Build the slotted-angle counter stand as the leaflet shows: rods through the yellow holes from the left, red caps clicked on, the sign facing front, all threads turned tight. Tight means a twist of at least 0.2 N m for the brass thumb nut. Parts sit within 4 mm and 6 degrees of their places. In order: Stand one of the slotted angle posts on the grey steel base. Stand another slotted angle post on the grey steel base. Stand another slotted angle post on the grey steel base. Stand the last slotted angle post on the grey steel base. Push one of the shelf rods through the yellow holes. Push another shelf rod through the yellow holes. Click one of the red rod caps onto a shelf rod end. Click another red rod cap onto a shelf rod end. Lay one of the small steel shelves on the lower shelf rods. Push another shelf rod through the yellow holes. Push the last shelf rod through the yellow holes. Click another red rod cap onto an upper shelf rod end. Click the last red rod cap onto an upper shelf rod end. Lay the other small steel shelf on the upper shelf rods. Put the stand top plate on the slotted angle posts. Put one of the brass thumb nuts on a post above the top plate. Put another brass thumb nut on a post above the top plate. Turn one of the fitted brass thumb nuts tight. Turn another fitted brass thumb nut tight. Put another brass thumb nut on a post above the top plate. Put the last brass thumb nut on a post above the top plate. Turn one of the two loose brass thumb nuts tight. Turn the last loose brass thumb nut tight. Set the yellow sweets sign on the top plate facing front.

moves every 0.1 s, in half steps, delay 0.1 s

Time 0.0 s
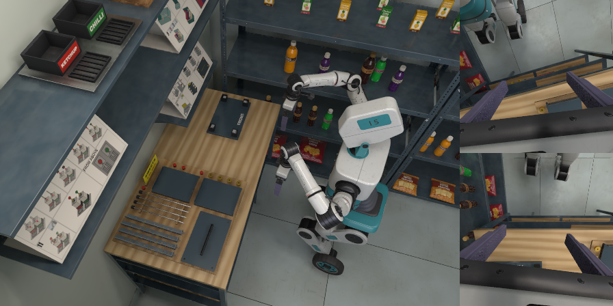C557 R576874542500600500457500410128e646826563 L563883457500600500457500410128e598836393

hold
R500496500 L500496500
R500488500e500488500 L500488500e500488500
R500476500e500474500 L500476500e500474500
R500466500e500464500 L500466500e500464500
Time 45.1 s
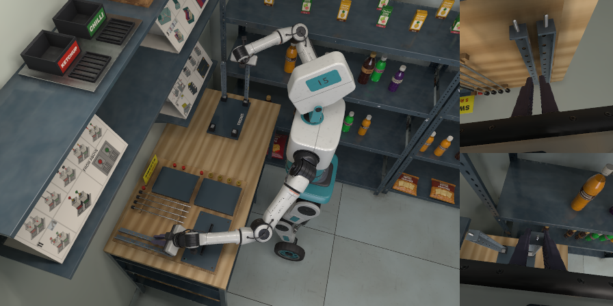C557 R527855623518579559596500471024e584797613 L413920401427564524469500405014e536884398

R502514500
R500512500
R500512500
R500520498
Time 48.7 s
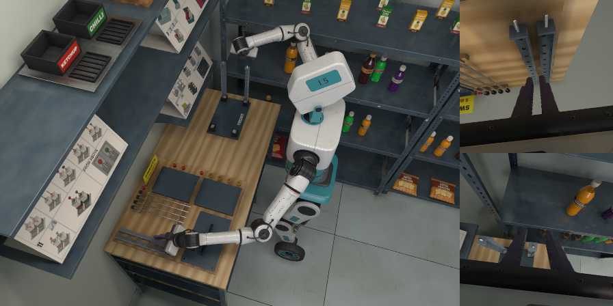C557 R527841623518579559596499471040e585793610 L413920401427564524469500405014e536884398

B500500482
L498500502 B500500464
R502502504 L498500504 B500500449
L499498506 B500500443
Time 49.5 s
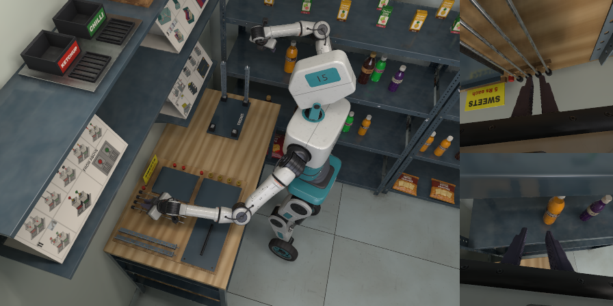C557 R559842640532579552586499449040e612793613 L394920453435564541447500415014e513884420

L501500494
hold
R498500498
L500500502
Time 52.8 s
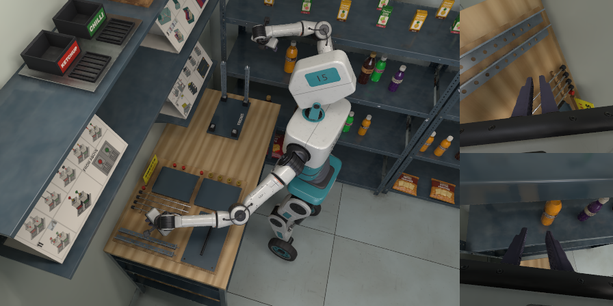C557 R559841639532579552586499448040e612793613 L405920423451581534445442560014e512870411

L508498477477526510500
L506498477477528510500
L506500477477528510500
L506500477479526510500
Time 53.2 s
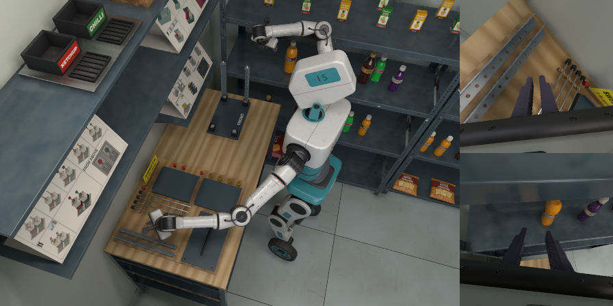C557 R559841639532579552586499448040e612793613 L406919418451582530465451580014e514868408

L508498477479526510500
L506498477477528510500
L506498477477528510500e513500491
L506500479477526510500
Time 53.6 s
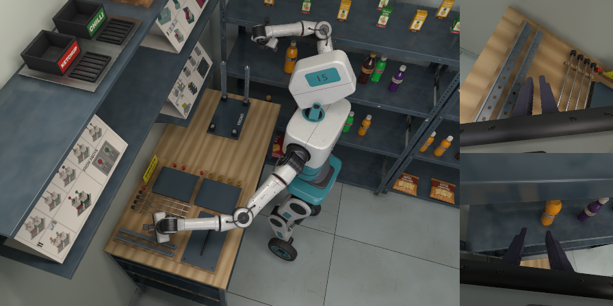C557 R559841639532579552586499448040e612793613 L408919413450583526487464592014e516868406

L508500479477526510500
L506498477477528510500
L506498477477528510500
L506498477479526510500
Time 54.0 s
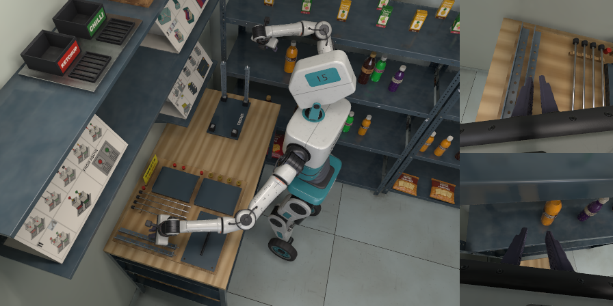C557 R559841639532579552586499448040e612793613 L409919408448583521510481598014e519866402

L506498477479526510500
L506498479479526510500
L504498485483520508500
L503500490488512505500
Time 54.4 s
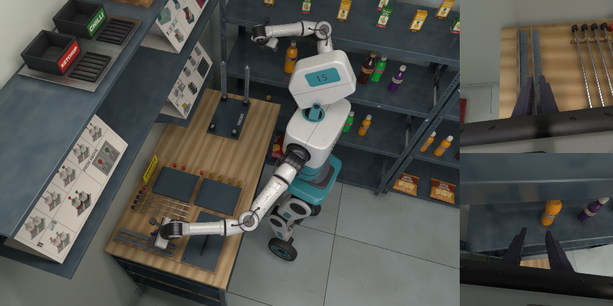C557 R559841639532579552586499448040e612793613 L410918403446582518529497596014e522864399

L502500496494506503500
hold
hold
hold
L486522501
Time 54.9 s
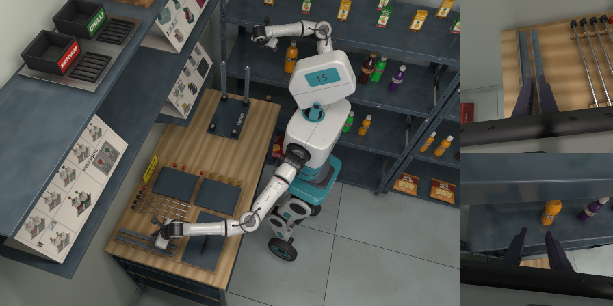C557 R559841639532579552586499448040e612793613 L411918403445582518531500595014e522863399

L472542505
L471544509
L477536506
L480530504
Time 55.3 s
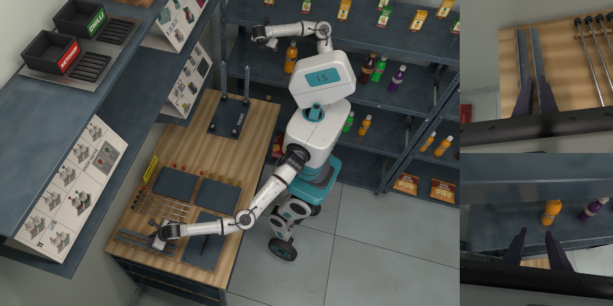C557 R559841639532579552586499448040e612793613 L406926404446582518531500595014e515870407

L483526506
L488516503
hold
hold
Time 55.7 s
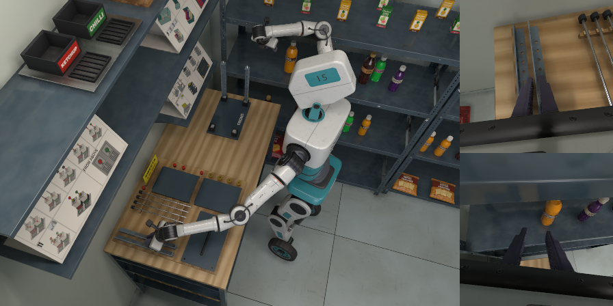C557 R559841639532579552586499448040e612793613 L402931405446582518531500595014e512871411

L502500500500500500486
L500500500
hold
hold
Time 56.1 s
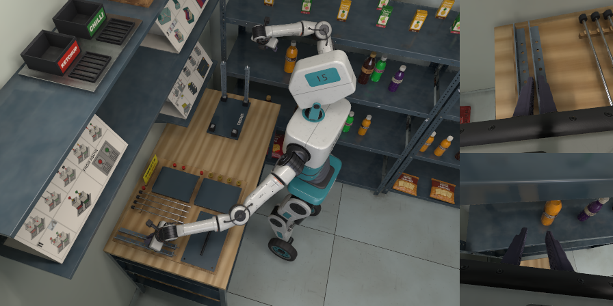C557 R559841639532579552586499448040e612793613 L403931405446582518531500595003e512871411

hold
hold
L500470500
L500442500
L500428500
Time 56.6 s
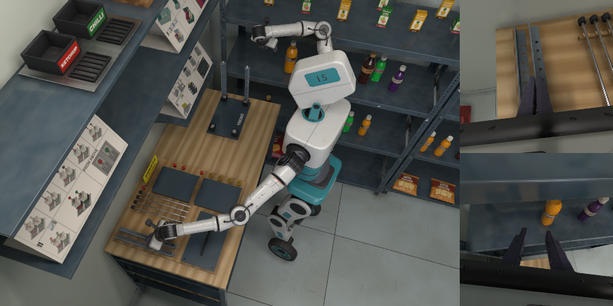C557 R559841639532579552586499448040e612793613 L403925405446582518531500595003e513869410

L500432502
L500456500
hold
hold
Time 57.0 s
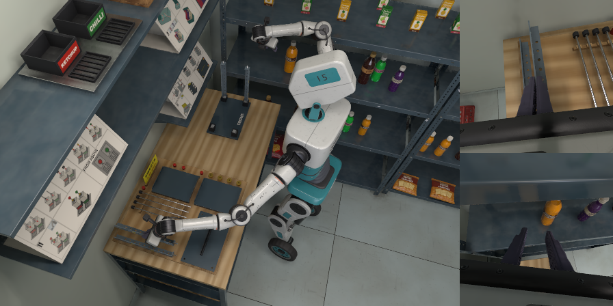C557 R559841639532579552586499448040e612793613 L403916405446582518531500595003e513865408

hold
B500500501
B500500511
B500500528
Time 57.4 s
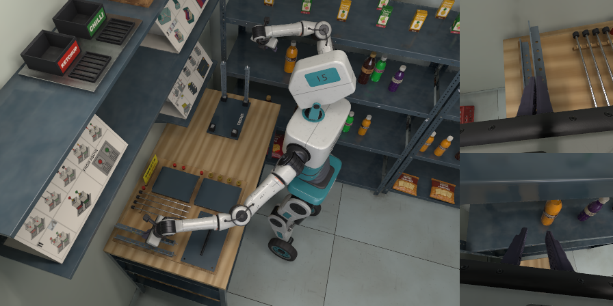C557 R557841639531579553586499449040e610793613 L404916402445582517530500595003e514865407

R498500498 L502498496 B500500544
R498498496 L503498494 B500500554
B500500557
B500500551
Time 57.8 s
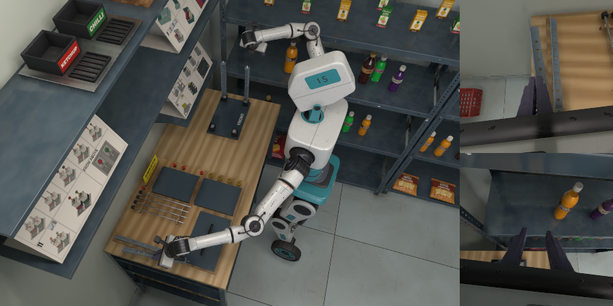C557 R536841628523579557593499463040e593793611 L422916371443582509515500599003e531865393

B500500537
L498498502 B500500518
R502502504 L498498504
L497498506
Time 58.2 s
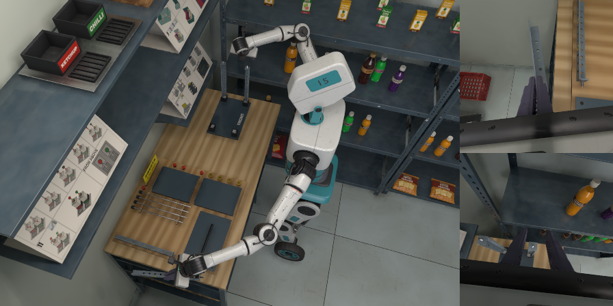C557 R528841623519579559595499470040e585793610 L432916358443582505508500600003e538865387

hold
hold
hold
hold
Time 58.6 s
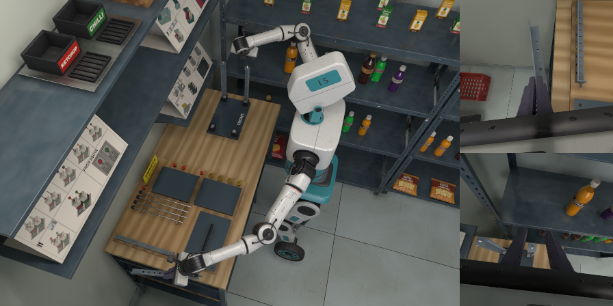C557 R528841623519579558595499470040e586793610 L432916359443582505508500600003e538865388

R487502475500484498510 L509488545514494497500
R476504448500468498500 L516480591527488493500
R473504436500462498500 L519478607531486493500
R471502439498462496500 L519476607533486492500
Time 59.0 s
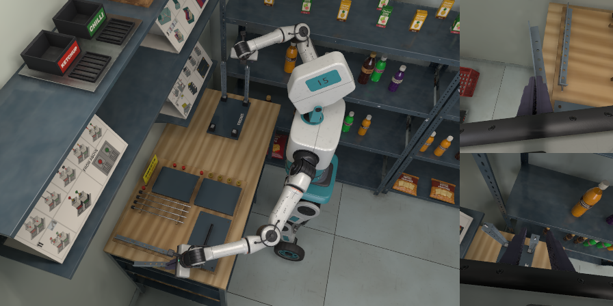C557 R524842614508579561599498489050e585792608 L434913374445583513500484599003e544864384

R469502439498462496500 L517474607533486492500
R471504439498462498500e499484476 L517474607533486492500
R471504437498462498500e505476469 L517474607535486490500
R473504436500462498500e499484474 L517472607535486492500e508506497
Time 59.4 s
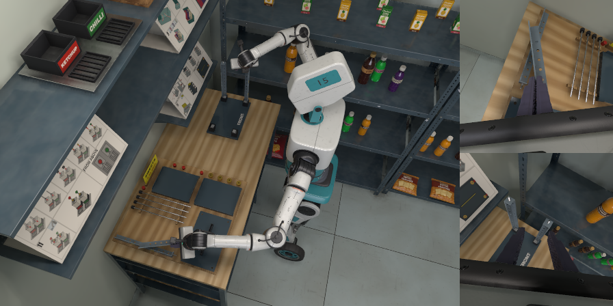C557 R517843600492579561598495519050e584788602 L438908398449581527487461591003e547862381

R471504437500462496500 L515472607533486492500e508506497
R471504439498462496500 L517474605533488492500e504508500
R471504439498462498500 L515472605533488492500e506506499
R471504435498462498500 L515474605533486492500e502510502
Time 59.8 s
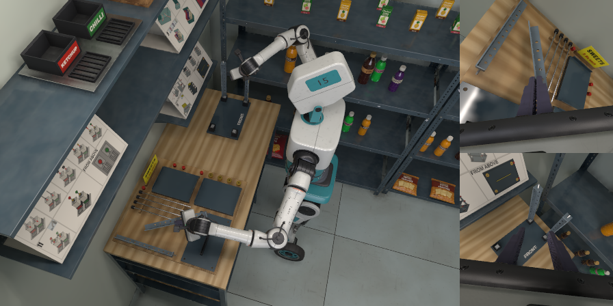C557 R511843586477580556588493547050e582787599 L442902421450576542474441576003e549864381

R471504435498462496500 L515472605531486493500
R471504435498462498500 L515472605533486492500
R473504434498464498500 L515472603533486492500
R475504434498464498500 L515472603533486492500
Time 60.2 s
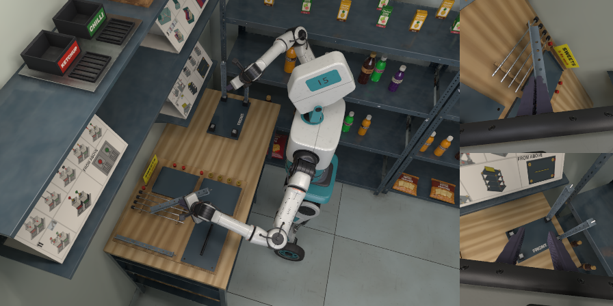C557 R504844571464581546571492570050e578788596 L445897444449567553462427556003e548867382

R473504434498462498500 L515472603533486492500
R473504434500462496500 L515472603533488492500
R473502434500462496500 L515470603534488494500
R475504432498462498500 L515472601532486495500e485544526
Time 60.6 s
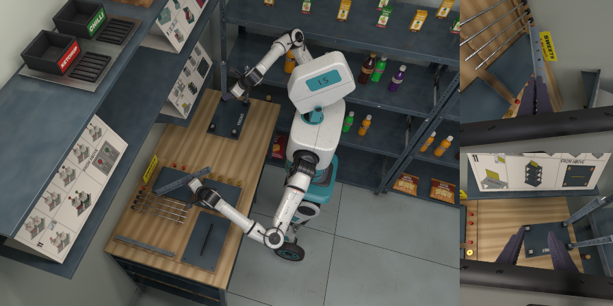C557 R498845556455582534548490587050e574789593 L449891468446556563453418532003e546873385

R475504432498462498500 L515472601531486493500
R475504434498462498500 L515470603533486492500
R475504432498462498500 L515472601533486492500
R477504432498462498500 L515472601533486492500
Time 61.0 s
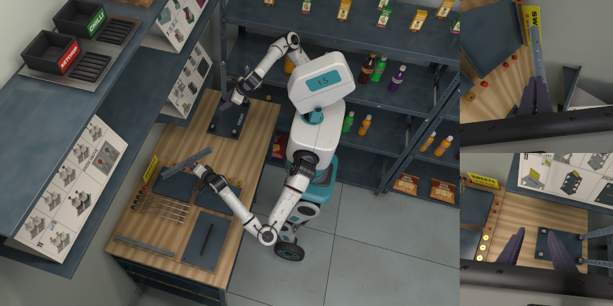C557 R492846541448584519520491598050e569792590 L452885490441544568445417506003e540884395

R477504432500462498500 L515470601533486492500
R477504434500462498500 L514472595531488493500
R479504432498462498500 L510478573526490495500
R479504434498464498500 L507486548518494496500
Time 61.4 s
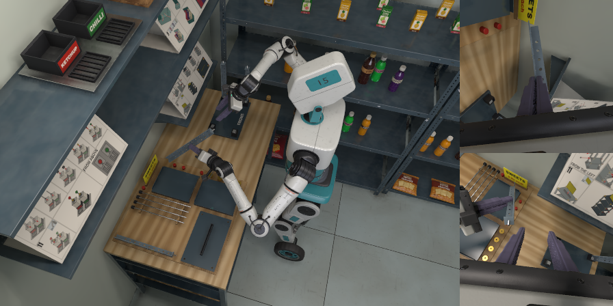C557 R487847526447585503491491599050e563796587 L455879510436531571441421482003e536898411

R485502449498472498500 L504492522
R490500467498482498500
R497500486500492500500
hold
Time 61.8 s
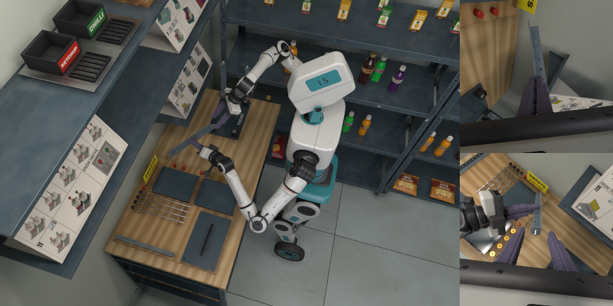C557 R484847518449586494476492597050e560799584 L455879513436530571440423479003e535899414

R500500500
hold
R498504500
R490522499498500500500
R478542498
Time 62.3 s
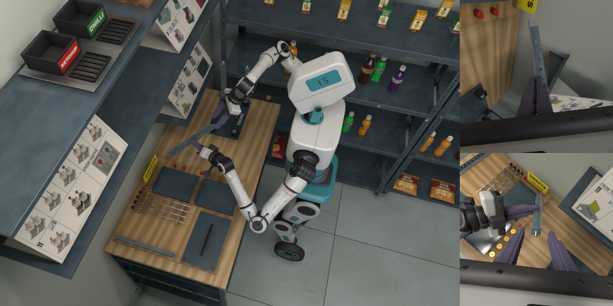C557 R484848518448585494476492597050e559800584 L455879513436530571440422479003e535899414

R474546499
R476542497498500500500
R477538496 L502498500502500502500
R481534496
